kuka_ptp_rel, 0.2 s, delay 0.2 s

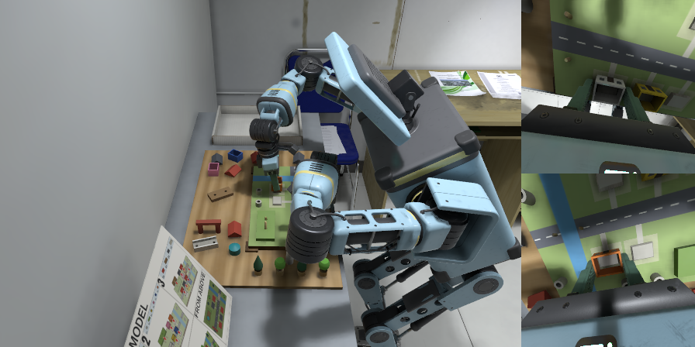R joints 142 30 -112 102 -65 80 65, 467 -130 62, -20 -1 -98, 0 100 -1, 45. L joints 130 20 -94 127 95 -84 107, 339 38 50, 0 0 -100, 1 -100 0, 55. Torso joints 332. Base. Camera 473 1008 952, 3 -80 -60, -100 -3 -1

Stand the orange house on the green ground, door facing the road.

R: PTP_REL {A1 -0.33, A2 0.01, A3 -0.18, A4 0.06, A5 -0.33, A6 -0.31, A7 0.02}
R: GRIP(40.2)
